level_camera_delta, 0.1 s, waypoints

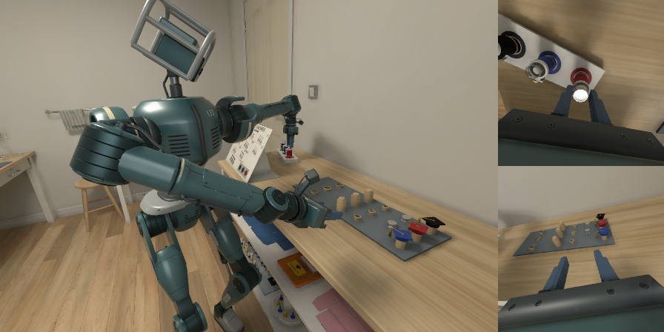R 193 320 511, 78 39 49, 53 2 -85, 48. L 243 376 1379, -3 100 -1, 31 0 -95, 31. Base. Camera 484, -2 34 94, 100 5 0

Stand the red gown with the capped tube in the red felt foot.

R500501501 L501489499500501500511 B500500500
